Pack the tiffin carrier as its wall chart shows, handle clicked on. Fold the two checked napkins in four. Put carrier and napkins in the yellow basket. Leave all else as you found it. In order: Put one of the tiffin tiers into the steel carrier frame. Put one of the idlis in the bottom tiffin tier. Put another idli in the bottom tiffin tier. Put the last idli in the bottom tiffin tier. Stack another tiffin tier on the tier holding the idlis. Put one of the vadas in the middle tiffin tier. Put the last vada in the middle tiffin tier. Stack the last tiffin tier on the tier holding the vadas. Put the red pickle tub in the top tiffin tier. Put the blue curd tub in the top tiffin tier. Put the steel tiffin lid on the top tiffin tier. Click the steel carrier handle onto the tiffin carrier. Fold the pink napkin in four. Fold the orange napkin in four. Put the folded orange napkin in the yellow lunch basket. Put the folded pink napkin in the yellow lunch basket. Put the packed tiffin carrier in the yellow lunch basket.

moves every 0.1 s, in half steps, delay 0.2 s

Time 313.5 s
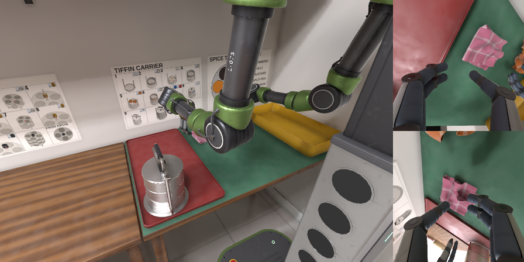C530 R527618489448585502572545447032t500475645i512524647m488524647e617559407 L490611451515596522562473574040t500529645i512472647m488472647e520560356

R406508501 L511500455507486497500
R407510499 L512500458507484497500
R411514500502500501500 L511500460507486497500
R430534499 L509500466505488496500
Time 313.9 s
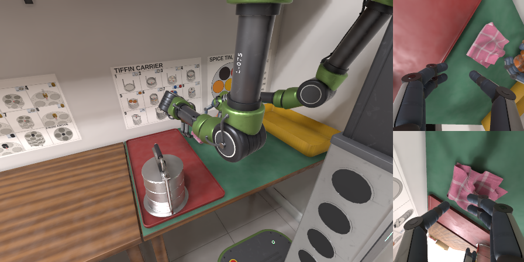C530 R511620489447585502571545446032t500475645i512524647m488524647e608556414 L492611444515595527555470578040t500529645i512472647m488472647e525561348

R454554498 L508498472504492498500
R480560497
R497550498 L505498491
R503530499
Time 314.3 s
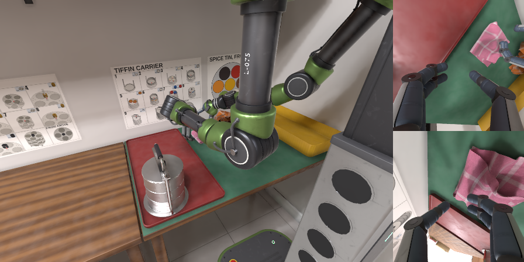C530 R500626489447585502571545446032t500475645i512524647m488524647e598551422 L493611439515594530550466580040t500529645i512472647m488472647e530560342

hold
hold
hold
hold
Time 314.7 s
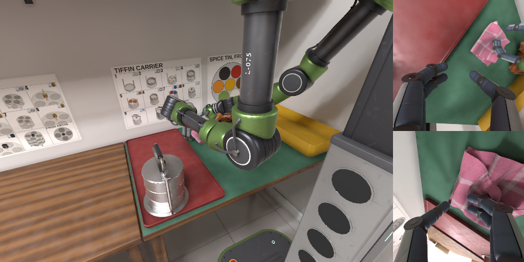C530 R500632489447585502571545446032t500475645i512524647m488524647e594548425 L493611439515594530549466580040t500529645i512472647m488472647e531560341

hold
hold
hold
hold
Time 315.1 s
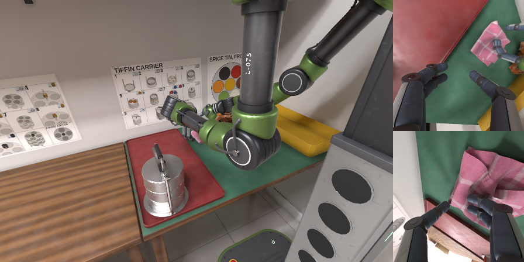C530 R500632489447585502571545446032t500475645i512524647m488524647e594548425 L493611439515594530549466580040t500529645i512472647m488472647e531560341

R509498496
R516498496
R526500495
R532500494
R536500494
R536498494
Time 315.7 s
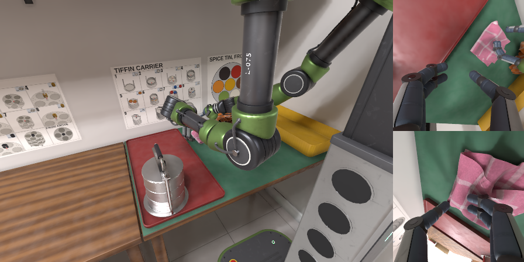C530 R502631489447585502571546446032t500475645i512524647m488524647e596549424 L493611439515594530549466580040t500529645i512472647m488472647e531560341

R536500494
R536500494
R536500494
R536500494
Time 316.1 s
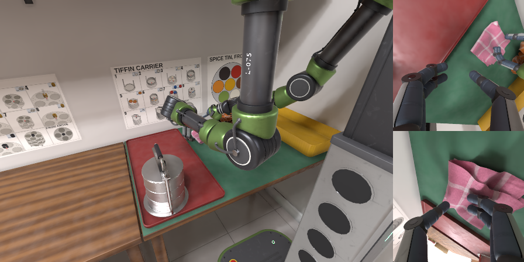C530 R507632488447585502571546446032t500475645i512524647m488524647e601552421 L493611439515594530549466580040t500529645i512472647m488472647e531560341

R538500495
R538500495
R538500495
R536500494
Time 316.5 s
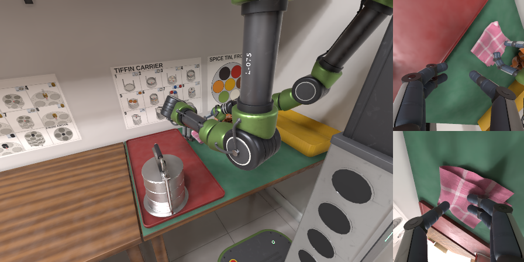C530 R513632487447585502571546446032t500475645i512524647m488524647e605554417 L493611439515594530549466580040t500529645i512472647m488472647e531560341

R529500494
R521500496
R513500498
hold
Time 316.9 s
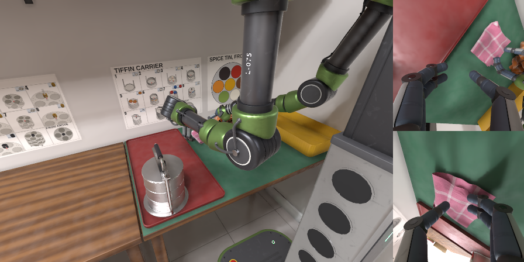C530 R519632487447585502571546446032t500475645i512524647m488524647e609556414 L493611439515594530549466580040t500529645i512472647m488472647e531560341

R503498499
hold
hold
R502502497
R502506497
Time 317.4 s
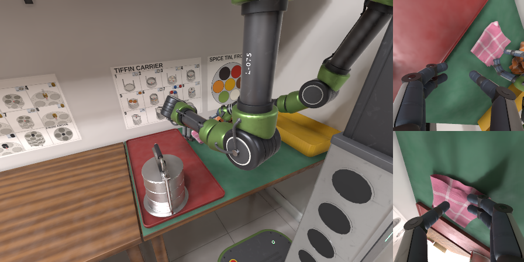C530 R520633487447585502571546446032t500475645i512524647m488524647e610556414 L493611439515594530549466580040t500529645i512472647m488472647e531560341

R502508492
R502504489
R501502487
R499500486
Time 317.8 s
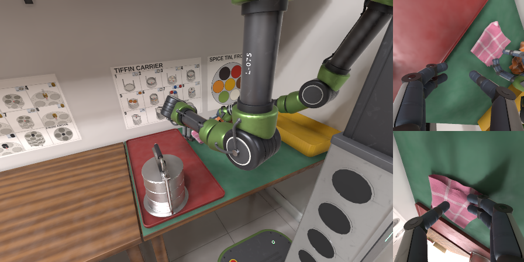C530 R521634486447585502571546446032t500475645i512524647m488524647e610556414 L493611439515594530549466580040t500529645i512472647m488472647e531560341

R498500485
R498498485
R500498488
hold
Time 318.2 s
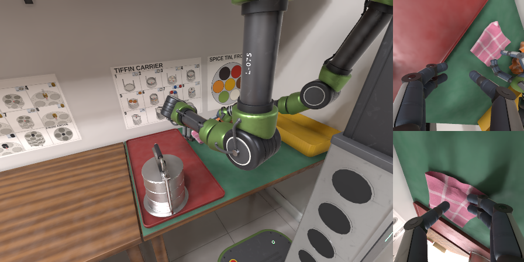C530 R520634484447585502571546446032t500475645i512524647m488524647e610557412 L493611439515594530549466580040t500529645i512472647m488472647e531560341

hold
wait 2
R505480499
R512460500501500498500
R534448502507496493500
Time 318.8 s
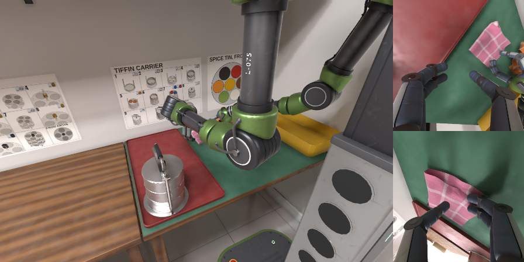C530 R520634483447585502571546446032t500475645i512524647m488524647e611557411 L493611439515594530549466580040t500529645i512472647m488472647e531560341

R558446505513494487500
R577452507517492480500
R586456508518490478500
R590460510519490476500
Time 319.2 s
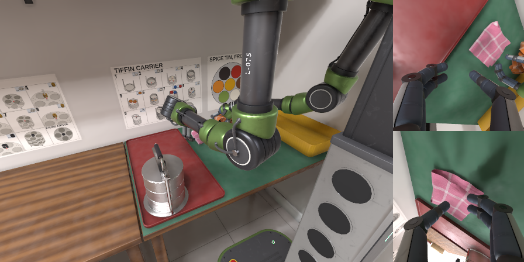C530 R524627483450586504573545449032t500475645i512524647m488524647e615558407 L493611439515594530549466580040t500529645i512472647m488472647e531560341

R591462511522488476500
R591464511522488476500
R590464510522490476500
R576470506517492480500
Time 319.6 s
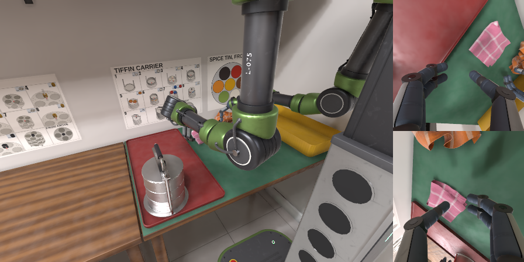C530 R539620485461591511581540458032t500475645i512524647m488524647e621560400 L493611439515594530549466580040t500529645i512472647m488472647e531560341

R556478504512494484500
R532488501
hold
R504498500
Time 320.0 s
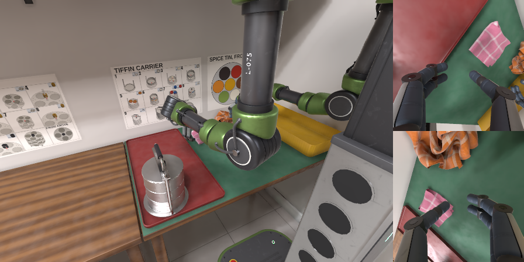C530 R552615487471594519588534466032t500475645i512524647m488524647e625560395 L493611439515594530549466580040t500529645i512472647m488472647e531560341

R503498499
hold
R501498498
R506494494 L506496509501498498500t500496500i500505500m500505500
R516484486 L513492529501496494500
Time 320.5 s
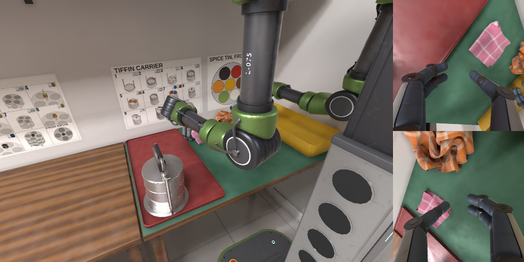C530 R554615488473594520589533467032t500475645i512524647m488524647e625561394 L493611439515594530549466580040t500529645i512472647m488472647e531560341

R530472474 L523486554503494488500t500496500
R542460465 L535478577504492482500t500495499i500504499m500504499
R548454459502500501500 L541474593506490478500t500499500i500501500m500501500
R553450455 L544472600507488476500t500494499i500506499m500505499
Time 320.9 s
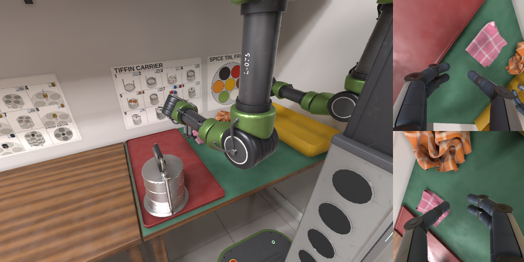C530 R556613486473594520589533467032t500475645i512524647m488524647e627561392 L495610443517593531547465581032t500526645i512476647m488476647e529560342

R554450453 L545472603507488476500t500501501i500499501m500499501
R553450452 L547472604508486475500i500499500
R550452453 L546476601506486475500
R543456456497498501500 L547480599504484474500m500499500
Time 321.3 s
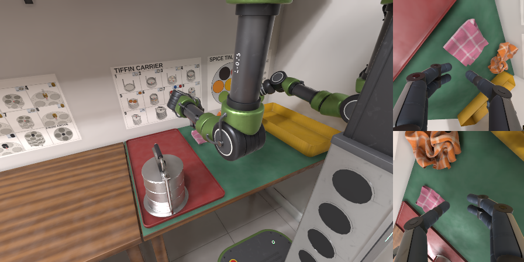C530 R564605479472594521588533467032t500475645i512524647m488524647e631560383 L502606459527590535537457582025t500521645i512480646m488479646e524560350

R537460459 L546486598501482475500
R533466462496498502500 L545490595501480475500
R530468462496500502500 L545492595500478474500
R527470463496500502500 L544494593500478474500
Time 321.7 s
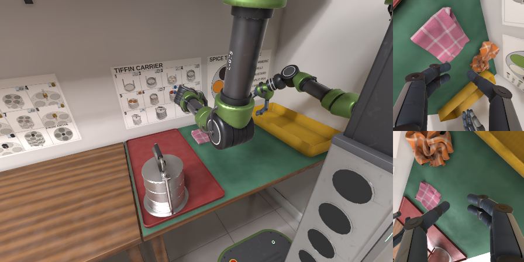C530 R572598472472594520589534468032t500475645i512524647m488524647e633559374 L510603476536584540523451584030t500524646i512477646m488477647e520559360

R526470462496500502500 L546494594498478473500
R526470462496498502500 L544496593497478475500
R524472465496498502500 L540496583497480477500
R518478471496498502500 L533496565499484483500
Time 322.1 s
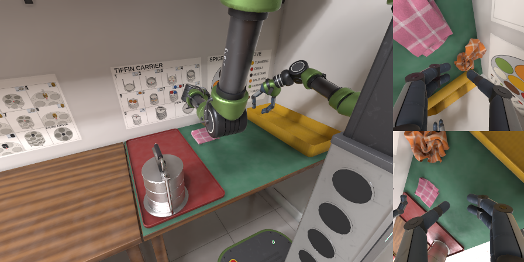C530 R576593466470594518588534467032t500475645i512524647m488524647e634557368 L517602492544579544505449586030t500524646i512477646m488477647e518557370

R513486480 L522496541500488488500
L511498521
hold
hold
